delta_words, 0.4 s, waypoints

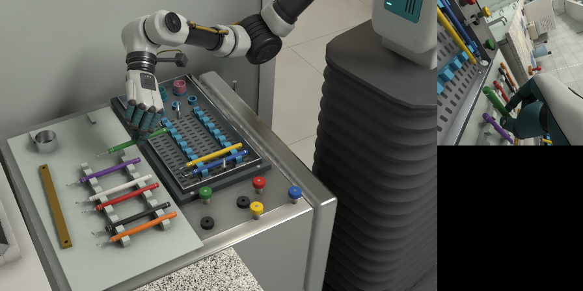R -182 823 951, -35 85 -39, 47 -20 -86, 0, tips 15 36 125, 16 57 125, 6 44 67, -10 41 60, -22 41 54. Base. Camera 901, -1 67 75, 100 1 0

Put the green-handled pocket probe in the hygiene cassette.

R right 111 down 1 away 21 tipnear 2 ccw 1 tipright 1t501508498i501494498m500500500r500500500l500500500 B500500500
